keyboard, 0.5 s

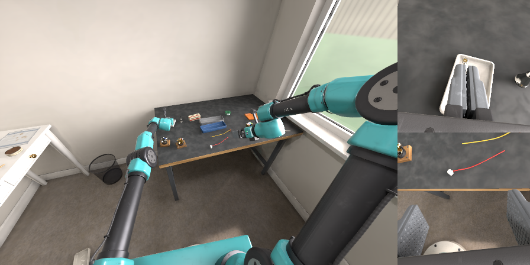R 245 498 561, -41 68 61, 88 13 45, 94. L -262 676 934, -10 41 91, 99 7 8, 2. Camera 739, 0 66 75, 100 0 0

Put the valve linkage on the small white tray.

L> d12 f27 s5 k1 l1 z3
